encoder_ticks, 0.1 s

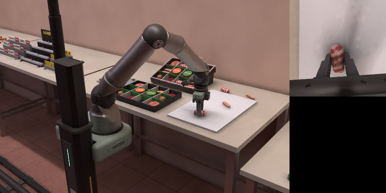R joints 73 37 51 111 -38 50 -110, 435 -262 31, 0 0 -100, 95 32 0, 27. Torso joints 487. Base. Camera -831 -1109 762, 66 64 -39, 69 -72 -3
2875,2472,2625,3316,1611,2613,797,27,487,0,0,2048

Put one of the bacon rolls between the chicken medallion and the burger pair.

2882,2450,2644,3315,1634,2631,793,26,487,0,0,2048
